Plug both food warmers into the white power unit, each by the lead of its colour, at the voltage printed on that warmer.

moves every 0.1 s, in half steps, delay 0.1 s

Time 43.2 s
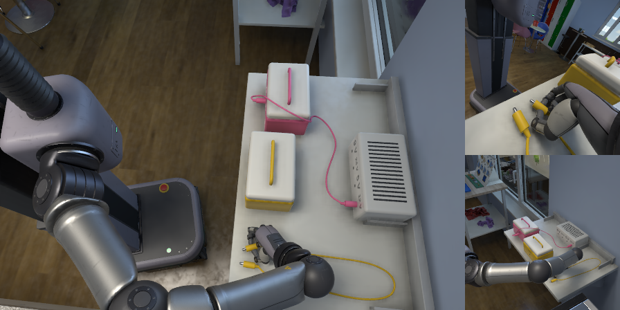C565 R503687277461591489473500596001t514529589i515548591m506537556r492534550e462622245

R505464506500458480500m500500498r500500498
R510450510501440472500
R520442513501430469500
R531436514503422468500m500501498r500501499
R541436517504420469500
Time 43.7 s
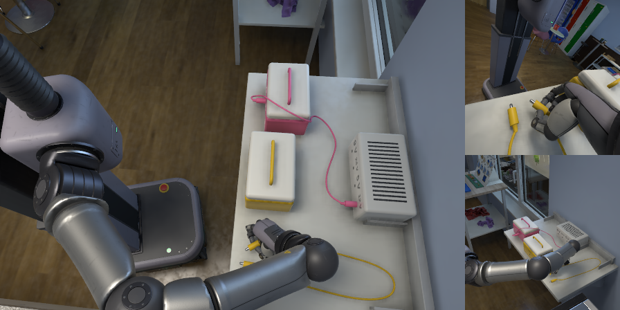C565 R507678278484597479440507579001t514529589i515548591m506537554r492534548e463617248

R550436520505420471500
R557438522505418471500
R563440527507418472500r500501499
R567446532506416475500
R571452537505416481500
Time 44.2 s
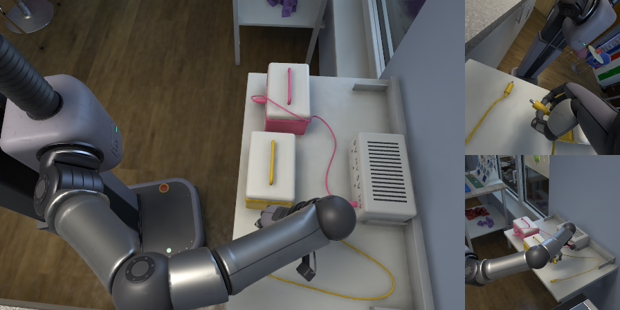C565 R519666282514598483409520536001t514529589i515548591m506538553r492535547e468611257

R573460543502416483500
R572470548498416487500
R571482557493414490500
R567496565488414491500
R563508573484414495500
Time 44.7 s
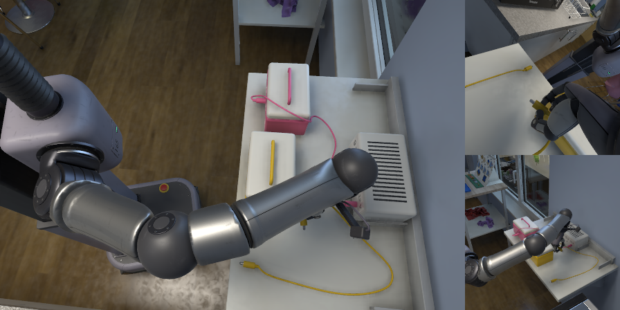C565 R534661292529596495406527481001t514529589i515548591m506538552r492536547e476610273

R558520579481416495500
R553532586478416497500
R548540589476416498500
R545546592473418498500
R541550590472418499500
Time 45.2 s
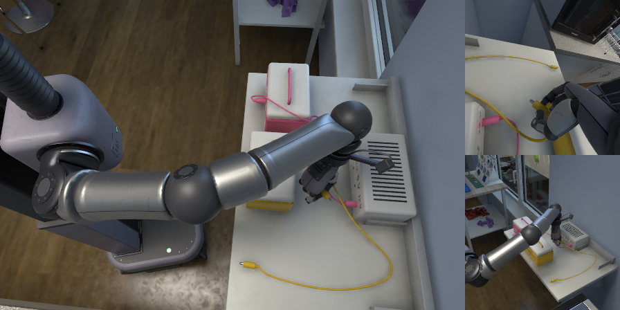C565 R544667306532595499429523434001t514529589i515548591m506538552r492536547e482614292

R540552585472418499500
R538554577472418499500
R537552562470424497500
R533546543475434497500
R527534525479450496500
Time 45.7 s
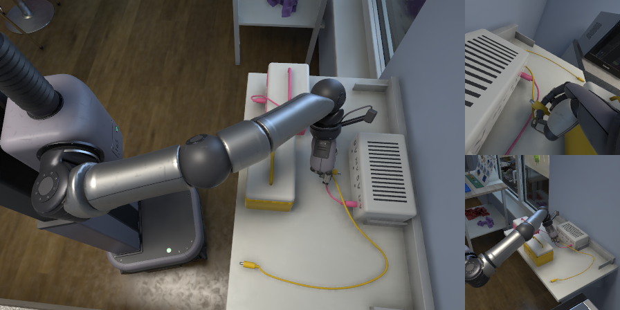C565 R553677321533594498475507403001t514529589i515548591m506538552r492536547e483620305

R516518511488470497500
R506508505
hold
hold
hold
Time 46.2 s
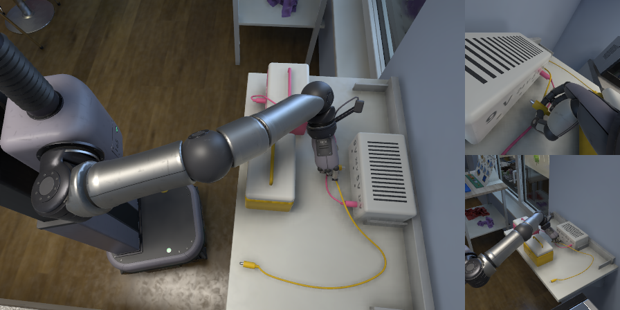C565 R556681323535594497492500400001t514529589i515548591m506538552r492536547e483621306

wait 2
R502496503500504500500
R506496505501508502500
R509496508500512503500
R510496507501512504500
R516496505
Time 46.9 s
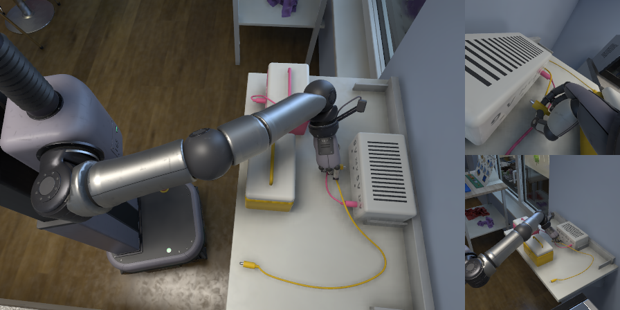C565 R557681324534594496488500401001t514529589i515548591m506538552r492536547e483624310

R520496500
R526498498500502500500
R525498496
R520498497
R513496498e484560552
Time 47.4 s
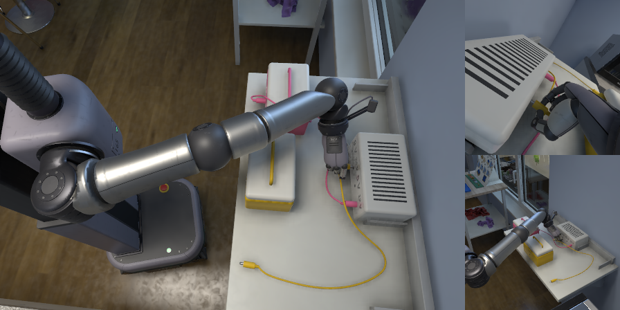C565 R561680324532595495485500401001t514529589i515549591m506538552r492536547e482634317

Re486548541
hold
hold
Rt506519489i505480485r500501500
hold
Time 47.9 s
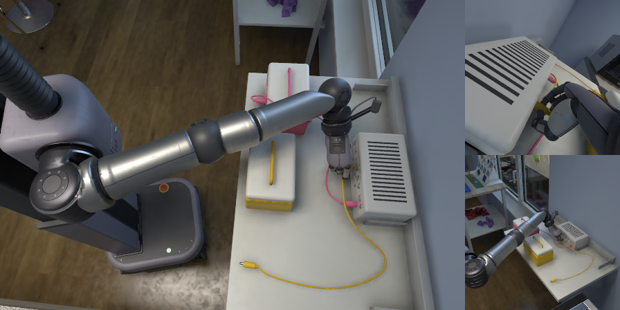C565 R562680323533594495485500401001t513529589i515549591m506538552r492536547e481640323

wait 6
R504498499
hold
hold
hold
R506498498
hold
hold
hold
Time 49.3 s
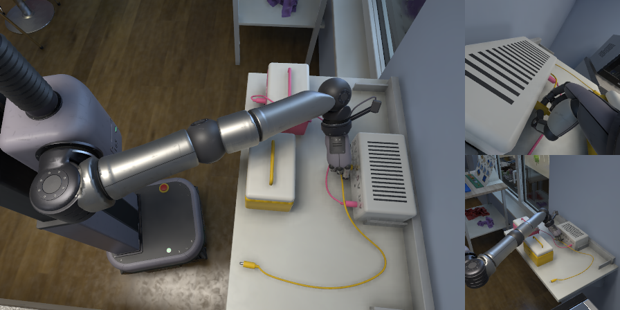C565 R562680323533594495485500401001t514529589i515549591m506538552r492536547e481640323

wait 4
R506498498502500499500
hold
hold
hold
R508500497e506488488
Re505486486
hold
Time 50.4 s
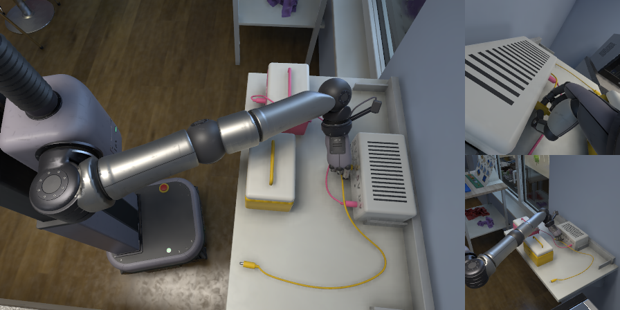C565 R562680323533594496485501401001t513529589i515549591m506538552r492536547e481639322

hold
R506498498
hold
hold
hold
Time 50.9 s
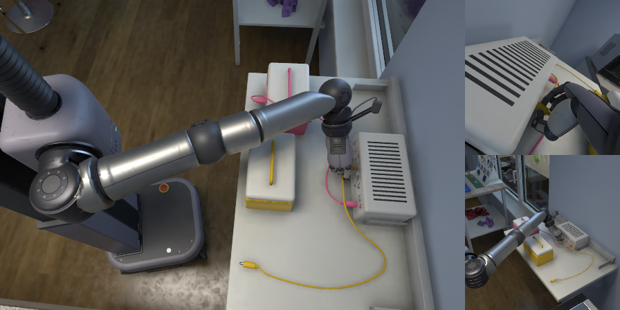C565 R563680323533594496485501401001t513529589i515549591m506538552r492536547e481639322

R506498498506500495500e514454459
R506498498515500493500e518434434
R508498497521500491500
R509498496524500492500
R509498496523500490500t507520489
R512498496520500490500
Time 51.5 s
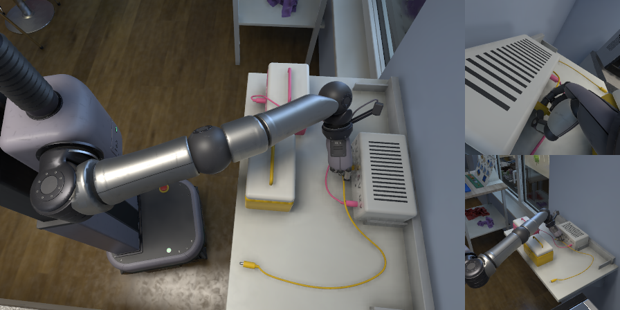C565 R564680323538592507486513402001t514529589i515549591m506538552r492536547e484628310

R510498497514500492500
hold
hold
hold
hold
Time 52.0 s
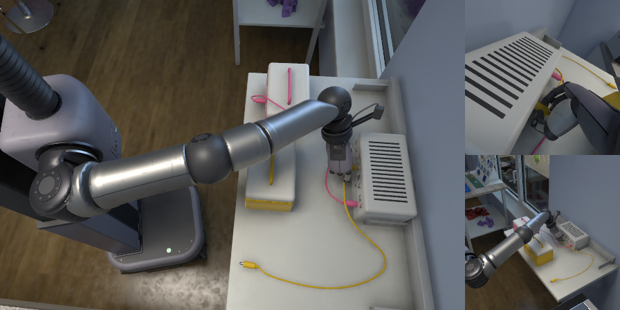C565 R564680323541591512486519403001t514529589i515548591m506538552r492536547e484626306

R499496498
R490496500
R489496498
R490496500
Rt503523486i505479485
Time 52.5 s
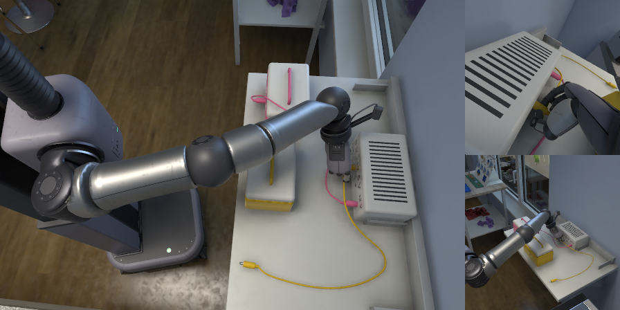C565 R563681323541590512486520403002t515528590i515548591m506538552r492536547e484623304

R493496500
hold
hold
R496496501t504523485i505478483
hold
hold
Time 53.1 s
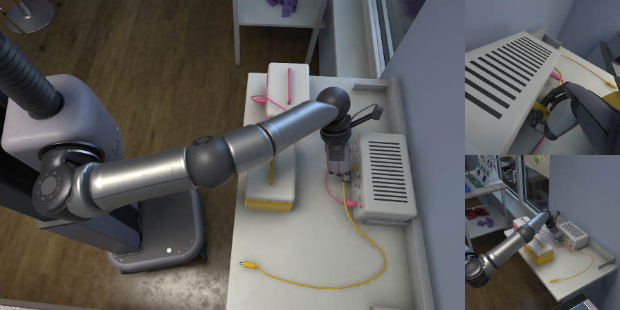C565 R563680323541590512486520403002t514528590i516548592m506538552r492536547e484623304

hold
Rt504523486i505479484
R494498502t502514492i502488491m500499503r500499503
R491498502t501501499i500502498m500500505r500499504
Rt501494502i499509500m500498507r500497506
Rt500493502i498509500m500499507r500498506
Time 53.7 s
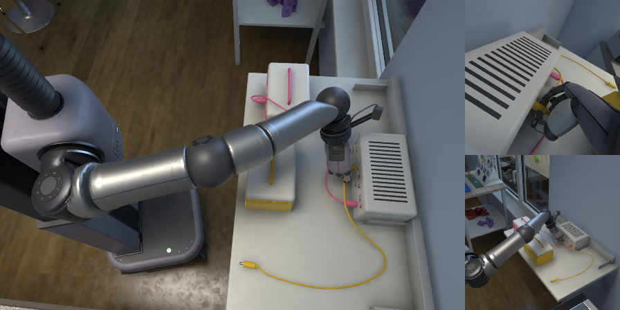C565 R563680323541590512486520403004t514527590i516551591m506537557r492535551e484623304

Rt500493501i498508500m500500505r500499504
R498498501t500497499i499503500r500500503
Rt500500499r500500501
Ri500499500
hold
R494492499503506500500
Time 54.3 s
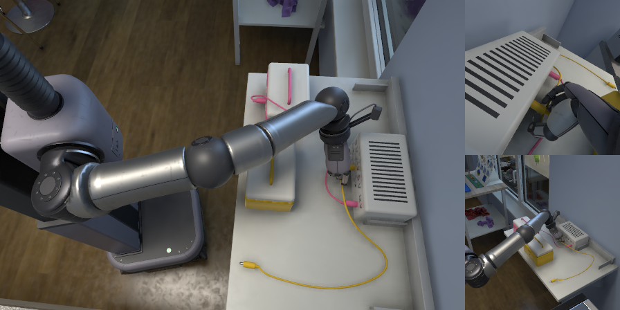C565 R563680323541590512486520403012t514522591i514557591m506537562r492534555e484623304

R485478494509520498500
R474466482515536496500
R459462463520554497500
R450464445521568501500
R446470433523576507500
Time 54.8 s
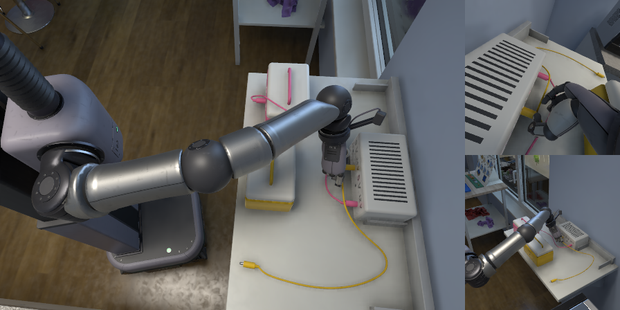C565 R557675317545589509458530414012t514522591i514557591m506537562r492534555e483618298

R447474427522578513500
R447476424521580514500
R449478423519580515500
R450478425519580515500
R451480426519580515500
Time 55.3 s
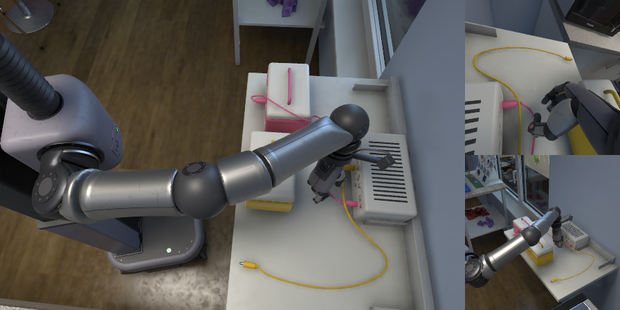C565 R548671303540592500421534449012t514522591i514557591m506537562r492534555e482616287

R451480429518580514500
R448482432517580512500
R446484436512580513500
R440488438510582513500
R437492440507582515500
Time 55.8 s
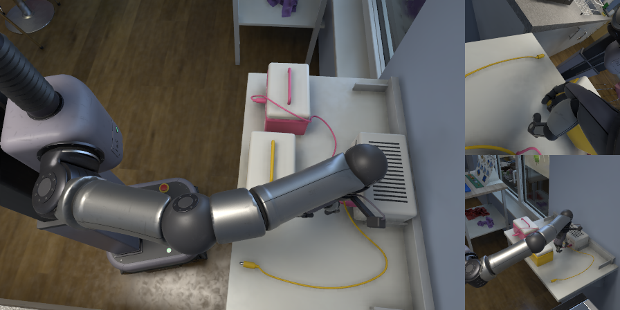C565 R537668288528596490404529508012t514522591i514557591m506537562r492534555e478616273

R432496444505582516500
R429500446502582519500
R428504449500582520500
R428506452499580521500
R428508455498580524500
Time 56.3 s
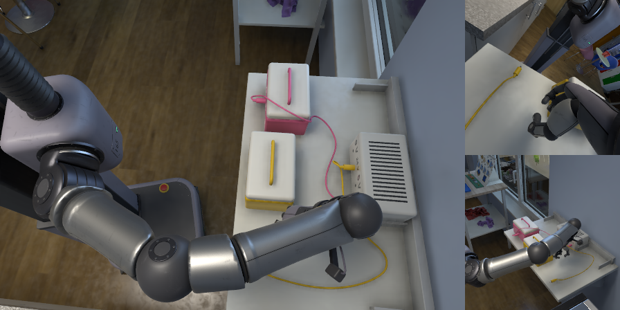C565 R524668278510598482418518554012t514522591i514557591m506537562r492534555e470616257

R430512458498580527500
R433516461499580528500
R438520464499578528500
R444522470500578530500
R451526475501576532500
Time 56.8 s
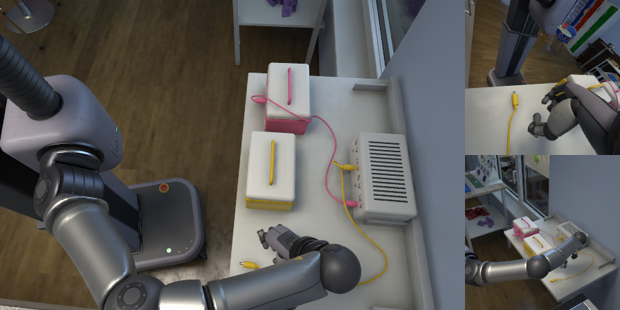C565 R510672270482597483455507589012t514522591i514557591m506537562r492534555e460619245

R459528479504574532500
R469526486505566529500
R480522490505552524500
R489514496504532515500
hold
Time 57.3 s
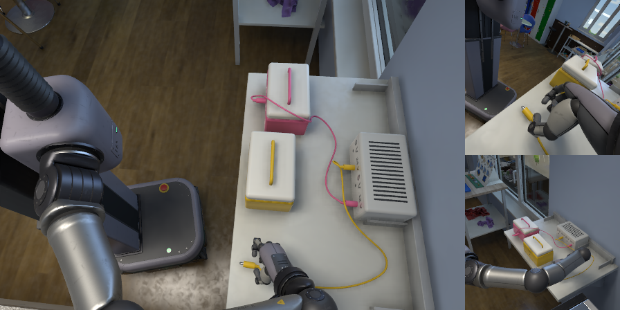C565 R504677267460592498494499600012t514522591i514557591m506537562r492534555e454624238

R497502502500506503500
hold
hold
R498498501
hold
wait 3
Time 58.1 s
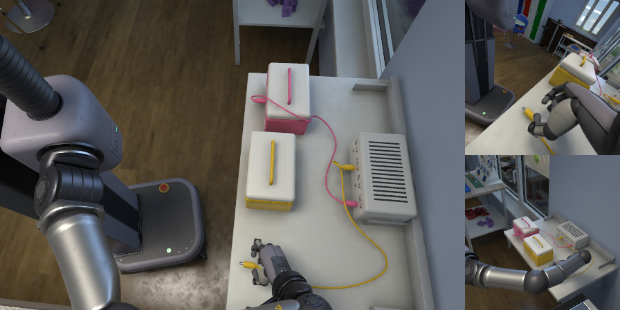C565 R504677267459591499497500600012t514522591i514557591m506537562r492534555e453625238

R501498502
hold
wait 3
R497522502500498500500
R494544502499494498500
R488560501499492498500
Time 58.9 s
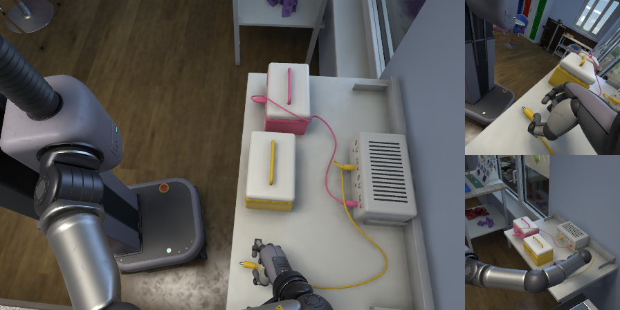C565 R504678267459591499497500600012t514522591i514557591m506537562r492534555e454625238

R486558501
R486542501
hold
hold
hold
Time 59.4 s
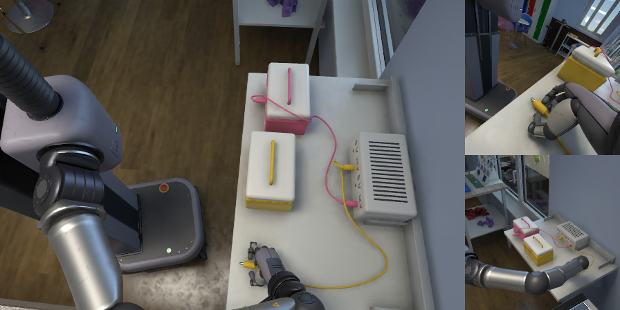C565 R502687267459591497493500600012t514522591i514557591m506537562r492534555e454627238

hold
hold
R498498501t500504500i500495500
R498496501
hold
R500496503t500503500i501495500
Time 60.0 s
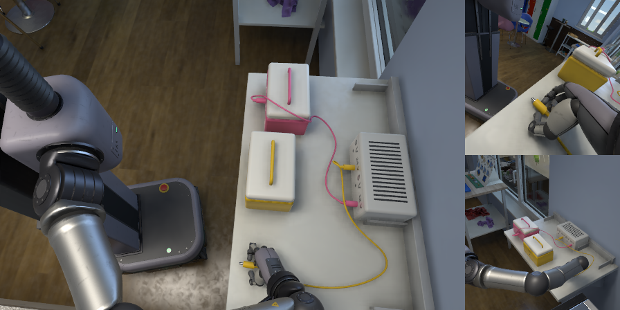C565 R502687267460591497493500600007t514525590i515553591m506537562r492534555e454627237

Ri501495500
Rt500502500
Rt500502498i500496498
Rt501512493i502489492m500500498r500500498
Rt503520487i504482486m500500497
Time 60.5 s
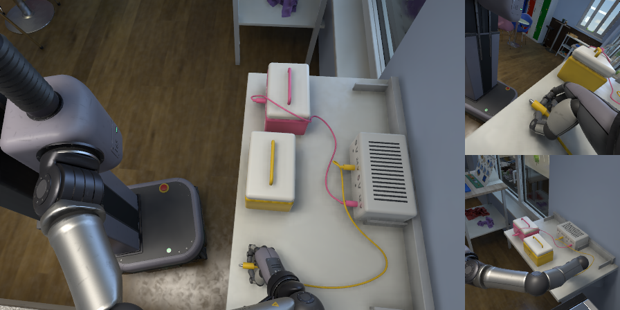C565 R502687267460591497493500600003t514527590i515549591m506537562r492534555e454627237

Rt503521487i504482486r500500497
Rt504521488i505480487m500500497
Rr500500498
Rm500500497r500500498
R497494502499490496500i505480486r500500498
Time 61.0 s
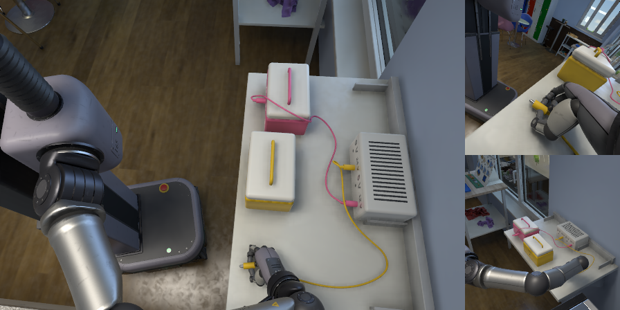C565 R502687267459591497493500600001t514529589i515548591m506537558r492534552e454627237

R496488505497476490500
R493480510497456482500i505480485m500500498r500500498
R489476516495440476500
R484474522495430474500
R478474527495424471500m500500498r500501498
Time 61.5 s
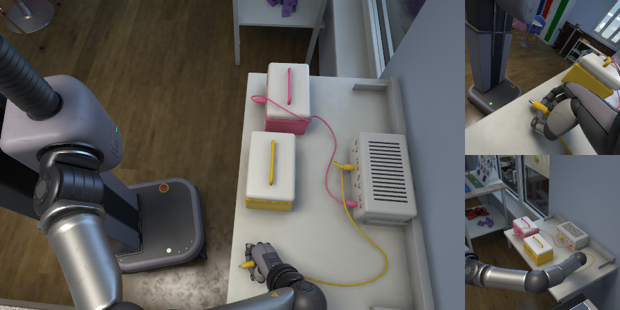C565 R501685268470595487471503596001t514529589i515548591m506537555r492534549e454625238

R474478532497422472500
R471480537497420472500
R469482541499420473500
R465484547501418474500m500501499r500501499
R463486551501418479500
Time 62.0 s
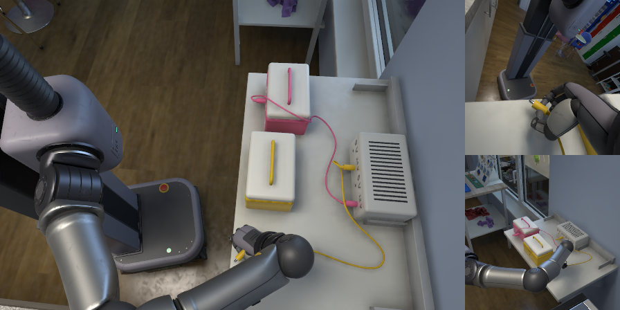C565 R497681274499597477427515567001t514529589i515548591m506537553r492535547e452622238

R461488555503418480500
R461490557502418483500
R461490557501418484500
R462488559498418487500
R466488561494416489500
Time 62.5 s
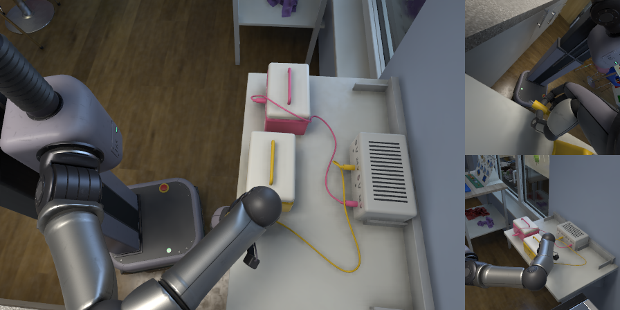C565 R491679285523596485405526519002t514529589i515548591m506538552r492536547e453618240

R470488563491416492500
R475488567488416494500
R482488569485418497500
R489488574482418499500
R497490578478420501500e558456596
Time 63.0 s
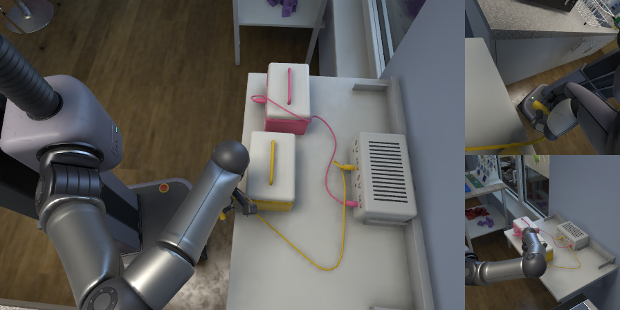C565 R486676297534594495412530463002t514529589i515548591m506538552r492536547e461609250

R502492582474420502500e560462605
R509496581472420503500
R512502579472420503500
R513508573471420502500
R512516566471422502500
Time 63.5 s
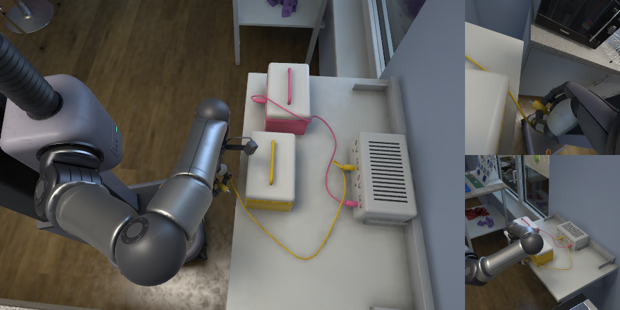C565 R487676314535594497450516415002t514529589i515548591m506538552r492536547e471603271

R509522551472426499500
R505526536476436498500
R501524522482450499500
hold
R499508506494486499500
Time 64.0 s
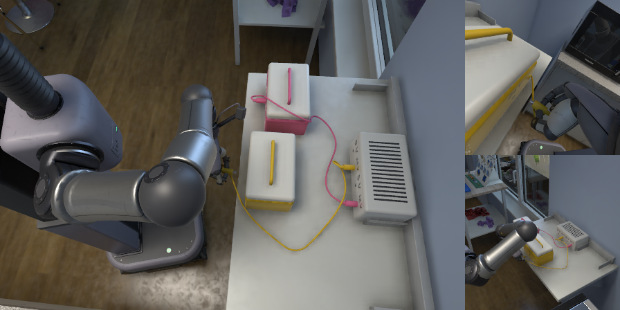C565 R489680321536593497489501401002t514529589i515548591m506538552r492536547e475602284

hold
hold
hold
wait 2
R502498503499502498500
R504498505499506496500
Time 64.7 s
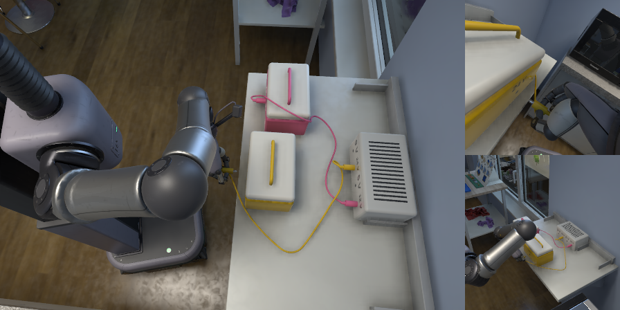C565 R489681322537593497491500400002t514529589i515548591m506538552r492536547e475602285

R508500507498508494500
R506500508498510494500
R505500506499508496500
hold
hold
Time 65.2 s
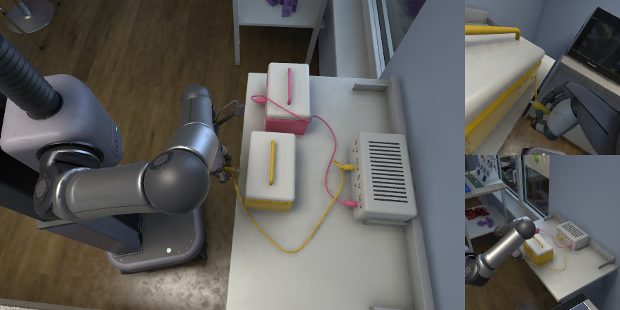C565 R490681322539592494486500401002t514529589i515548591m506538552r492536547e476602288

hold
R557498492
R605498486
R607498482
R570498487
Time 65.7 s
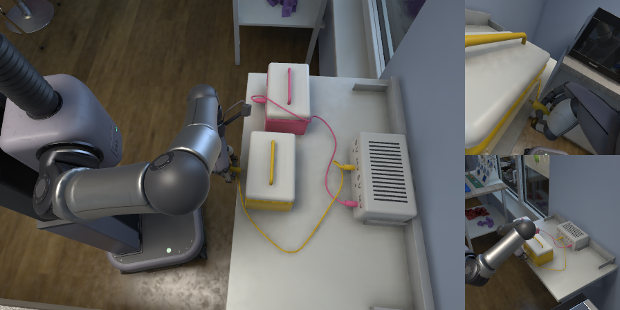C565 R501681321539592494485500401001t513529589i515548591m506538552r492536547e476604286

hold
hold
hold
hold
hold
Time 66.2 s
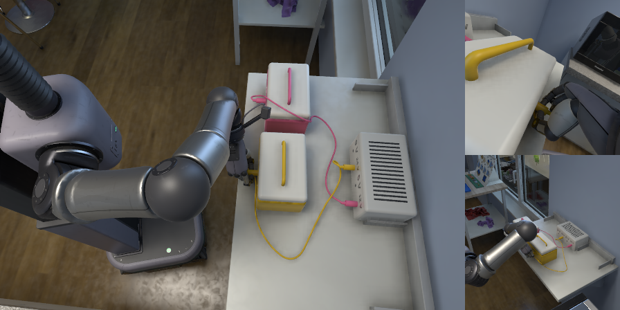C565 R505681320539592494485500401001t513529589i515548591m506538552r492536547e476604285

hold
Rt506520488i505480484r500501500
hold
hold
R494500502
R490500503
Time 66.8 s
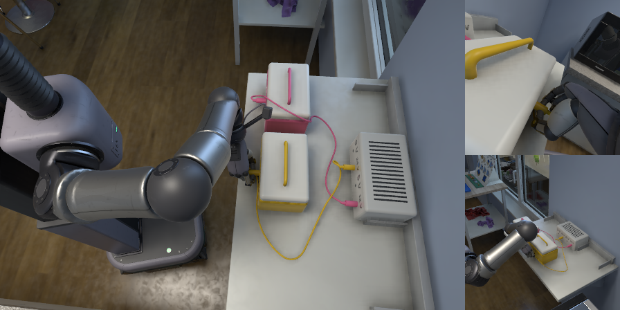C565 R505681320540592494485500401001t514529589i516548591m506538552r492536547e476604285

R487500502
hold
hold
hold
hold
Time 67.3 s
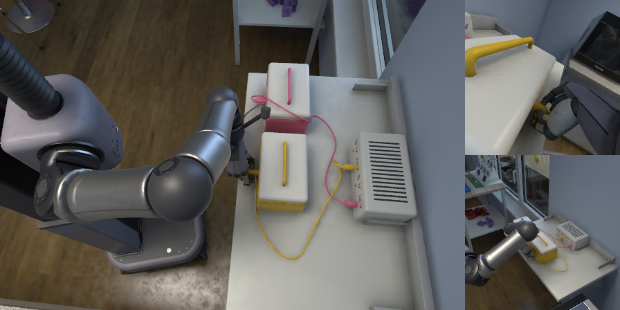C565 R504681320539592494485500401002t515529589i516548591m506538552r492537547e476604285

hold
R496498501
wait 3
Rt503514493i503486490
Rt501503499i501496498
Rt500499500i500501500
Rt500498500i499502500
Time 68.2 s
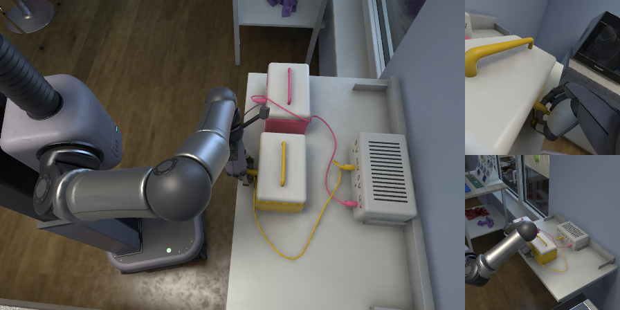C565 R504681320539592494485500401004t514527590i515550592m506538552r492537547e476604285

Rt500497500i499503500
Rt500495500i499506500m500500501r500500501
Rt499486501i498515499m500499505r500499504
Rt499488502i498514500m500498506r500497505
Rt499492501m500499506r500498506
Rt500498500i500503500m500500505r500499505
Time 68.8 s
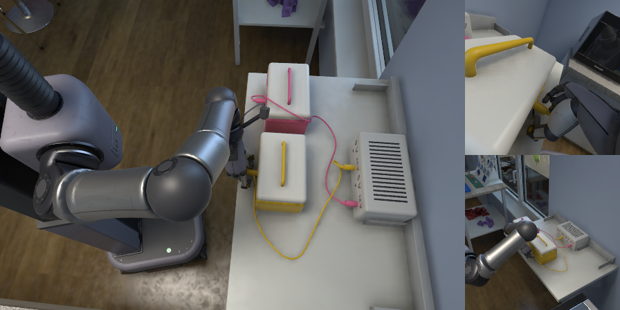C565 R504681320539592494485500401025t513513591i513565591m506536558r492534552e476604285

Rm500500504
Rr500500502
R496492501
R486472501504498499500
R471448502510498500500e478478464
